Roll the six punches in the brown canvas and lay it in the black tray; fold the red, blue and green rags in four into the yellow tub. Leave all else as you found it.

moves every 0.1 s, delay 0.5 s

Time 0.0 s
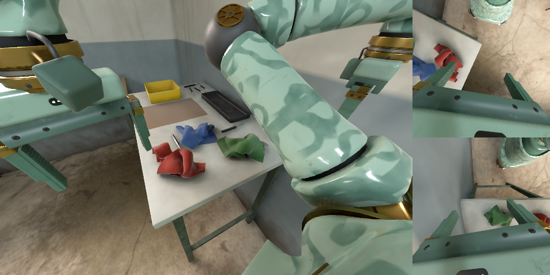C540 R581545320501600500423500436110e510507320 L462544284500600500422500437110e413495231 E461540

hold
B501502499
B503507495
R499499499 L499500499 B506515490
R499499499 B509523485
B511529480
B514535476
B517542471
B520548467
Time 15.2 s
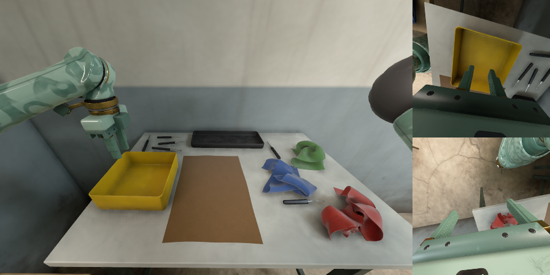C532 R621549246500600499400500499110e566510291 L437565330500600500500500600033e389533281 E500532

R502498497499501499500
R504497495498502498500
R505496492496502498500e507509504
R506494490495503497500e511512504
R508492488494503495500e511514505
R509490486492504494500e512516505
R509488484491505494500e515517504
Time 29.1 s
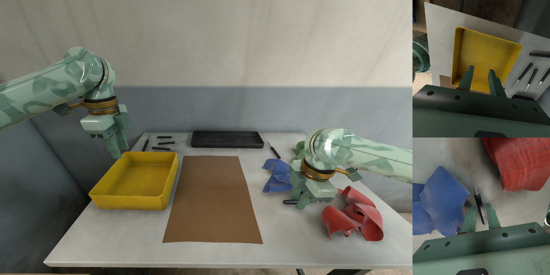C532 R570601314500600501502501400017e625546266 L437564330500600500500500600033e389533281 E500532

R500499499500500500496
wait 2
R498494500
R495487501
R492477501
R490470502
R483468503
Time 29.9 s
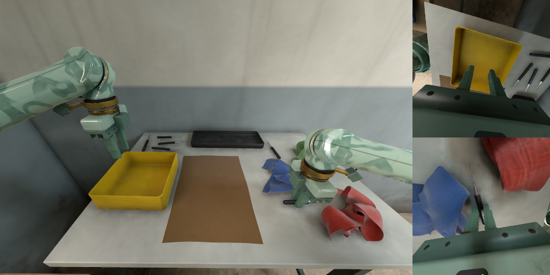C532 R570601314500600500502500400012e625546266 L437564330500600500500500600033e389533281 E500532

R476472506
R468482509
R461492512500501500500
R457499514
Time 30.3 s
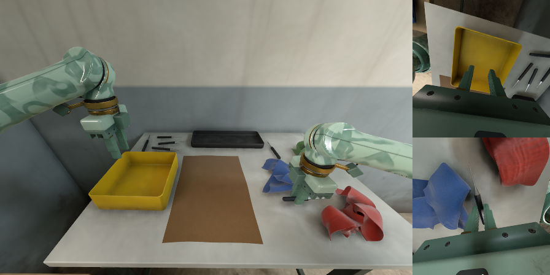C532 R568596314500600500502500400012e624544267 L437564330500600500500500600033e389533281 E500532

R455500514
R455501514
R456501514501501501500
R455502514
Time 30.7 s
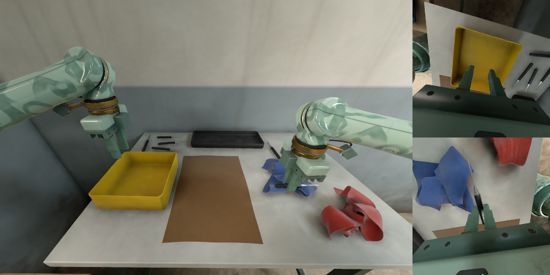C532 R558585317500600500502500400012e617537275 L437564330500600500500500600033e389533281 E500532

R455501514
R455501514
R456502514
R458507512501501501500
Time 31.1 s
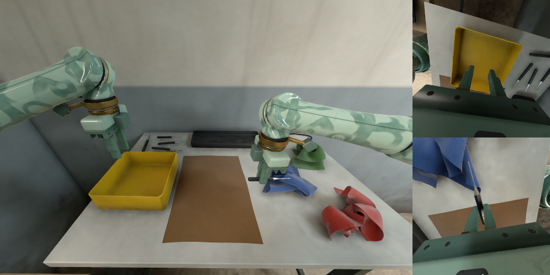C532 R540585323501600500501499400012e602535287 L437564330500600500500500600033e389533281 E500532

R463513510
R472521506
R479525502
R487522500
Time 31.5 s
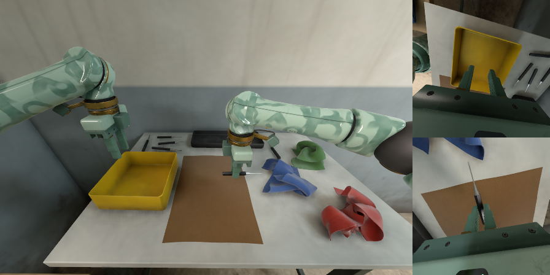C532 R520586329501600500500500400012e584534295 L437564330500600500500500600033e389533281 E500532

R492515500
R496507500
hold
hold
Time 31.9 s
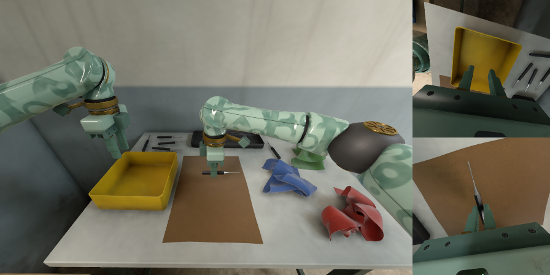C532 R505591333500600500500500400012e568538299 L437564330500600500500500600033e390533281 E500532

hold
hold
hold
R500501499
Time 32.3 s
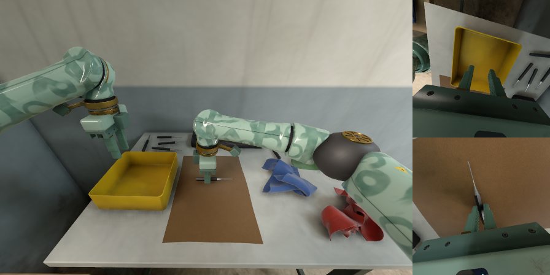C532 R500598334500600500500500400012e565543299 L437564330500600500500500600033e389533281 E500532

R500502499
R500503499
R500502499
R500502499
hold
R501501500
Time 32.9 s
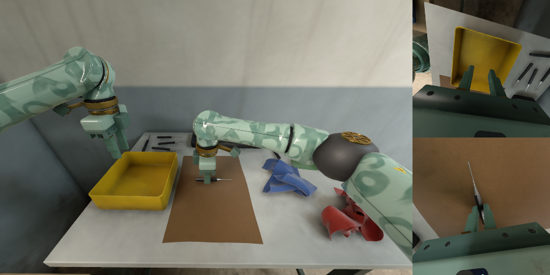C532 R500599334500600500500500400012e565543299 L437564330500600500500500600033e389533281 E500532

R501501500
R500501500
R500501499
R500501499
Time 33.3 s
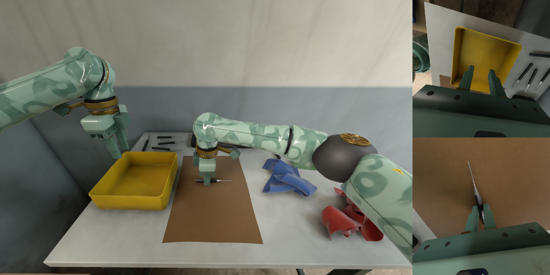C532 R500600333500600500500500400012e565544299 L437564330500600500500500600033e389533281 E500532

R500501499
hold
R500499500
hold
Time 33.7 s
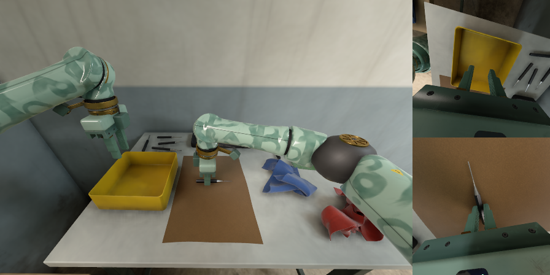C532 R500601334500600500500500400012e565544299 L437564330500600500500500600033e389533281 E500532

hold
hold
hold
hold
R500500499500500500514
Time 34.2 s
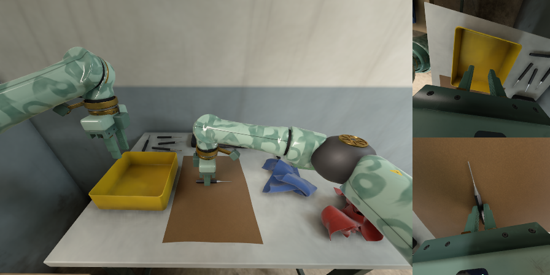C532 R500601334500600500500500400012e565544300 L437564330500600500500500600033e389533281 E500532

hold
R500499499
hold
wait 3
R501495499
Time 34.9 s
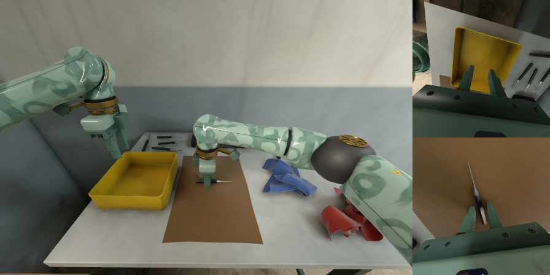C532 R500601334500600500500500400026e565545300 L437564330500600500500500600033e389533281 E500532

R501489499
R501481500500499500500
R502477500500497500503
R505477500500492500500
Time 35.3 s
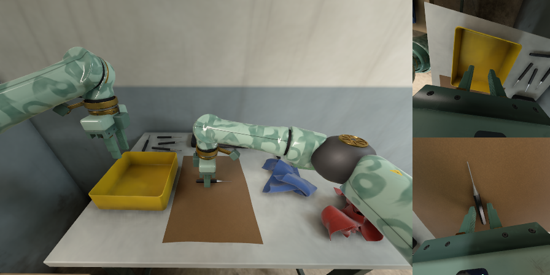C532 R500601334500600500500500400026e565544300 L437564330500600500500500600033e389533281 E500532

R508480501500488500500
R510482501500486499500
R510483501500486499500
R508484501499487500500
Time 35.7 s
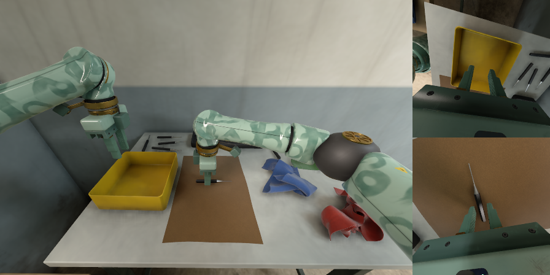C532 R501597334500600500500500400026e565542299 L437564330500600500500500600033e389533281 E500532

R507486501499489500500
R506489501500492500500
R504493500500495499500
hold
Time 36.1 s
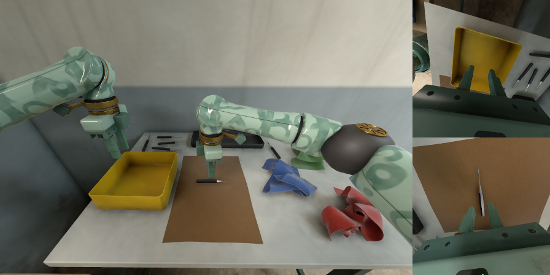C532 R504588334500600500516500401029e567538299 L437564330500600500500500600033e389533281 E500532

R500499500500499500500
hold
hold
hold
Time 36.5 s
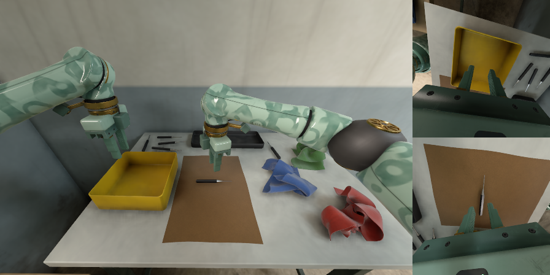C532 R507582335500600500532500405029e569536299 L437564330500600500500500600033e389533281 E500532

R500499499 B501500498
B504499495
B507498491
B509497488
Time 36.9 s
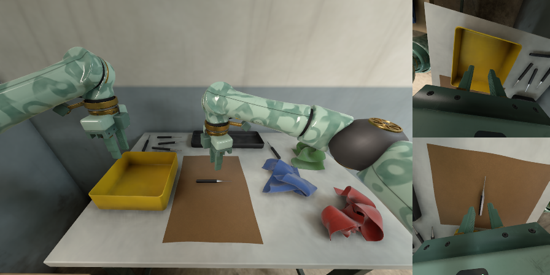C532 R507582335500600500534499406029e569535298 L437564330500600500500500600033e389533281 E500532

B511496485
B514495482
B516494479
B517494477
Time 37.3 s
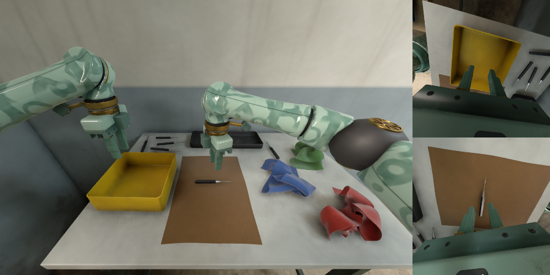C532 R507582335500600500534500406029e569535299 L437564330500600500500500600033e389533280 E500532

B518494476
B519494474
B519493474
B519493474
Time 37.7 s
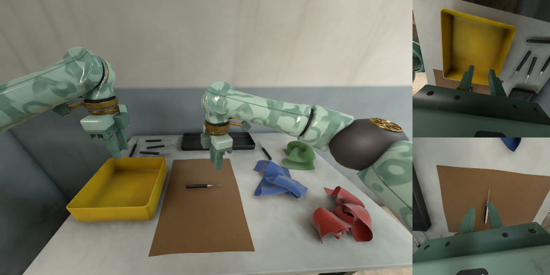C532 R507582335500600500534500406029e568535298 L437564330500600500500500600033e388533279 E500532

B518494475
B517494476
B516494478
B515495480
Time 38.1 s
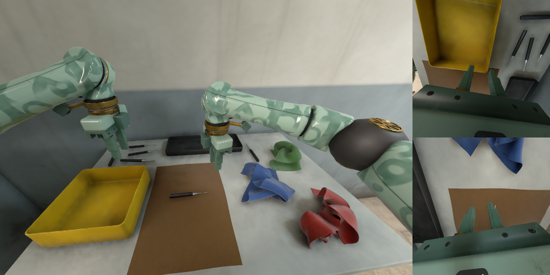C532 R507582335500600500534500406029e568535298 L437564330500600500500500600033e388533278 E500532

B513496483
B510497487
B508497490
B505498493
